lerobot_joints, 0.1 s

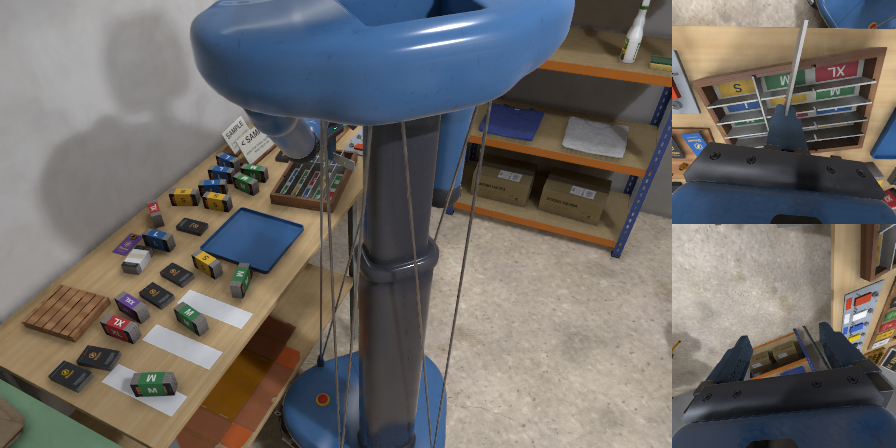R joints 20 -6 136 0 -111 33, 396 -330 218, 30 -11 -95, 78 60 18, 94. L joints -31 34 62 0 -96 66, 558 -65 116, 0 0 -100, -58 82 0, 2. Torso joints 756. Base. Camera -873 365 1040, 74 -23 -63, -32 -95 -3
{"right_j1.pos": 20.2, "right_j2.pos": -6.5, "right_j3.pos": 136.0, "right_j4.pos": 0.1, "right_j5.pos": -110.7, "right_j6.pos": 33.5, "right_grip.pos": 100, "left_j1.pos": -30.5, "left_j2.pos": 34.3, "left_j3.pos": 62.1, "left_j4.pos": 0.0, "left_j5.pos": -96.4, "left_j6.pos": 65.8, "left_grip.pos": 2, "t1.pos": 755.9, "forward.pos": 0.0, "left.pos": 0.0, "turn_left.pos": 0.0}

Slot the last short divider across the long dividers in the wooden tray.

{"right_j1.pos": 19.9, "right_j2.pos": -6.3, "right_j3.pos": 135.7, "right_j4.pos": 0.0, "right_j5.pos": -110.7, "right_j6.pos": 33.7, "right_grip.pos": 100, "left_j1.pos": -30.4, "left_j2.pos": 34.4, "left_j3.pos": 61.7, "left_j4.pos": 0.0, "left_j5.pos": -96.1, "left_j6.pos": 65.6, "left_grip.pos": 0, "t1.pos": 755.9, "forward.pos": -6.1, "left.pos": -36.9, "turn_left.pos": 6.1}
